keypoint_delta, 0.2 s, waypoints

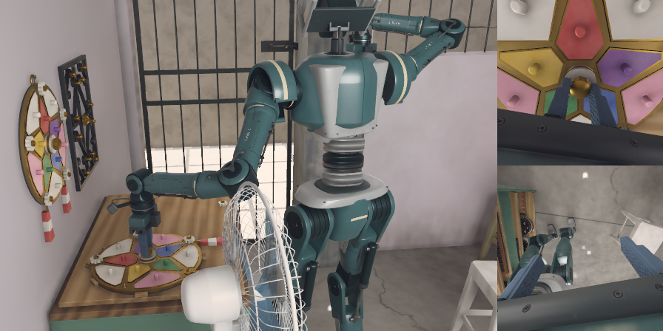R 415 298 1780, 0 100 0, 89 0 45, 110. L -304 689 1194, 0 100 -1, 14 1 99, 27. Base. Camera 753, 0 34 94, 100 1 0

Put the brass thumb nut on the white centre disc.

R500500500 L500500500517499488483499511 B500500500
